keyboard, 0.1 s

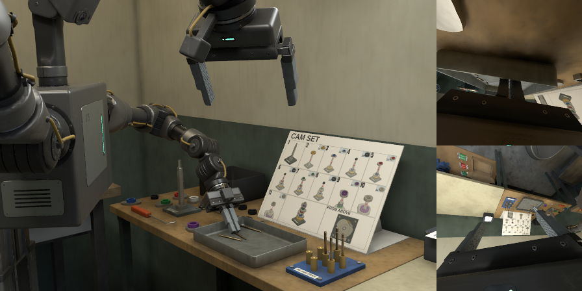R 41 49 700, 20 82 54, -94 0 35, 110. L 33 482 1396, 31 73 -60, 89 0 46, 5. Base. Camera 502, 0 17 99, 100 3 0

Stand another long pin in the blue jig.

L> r1 x5
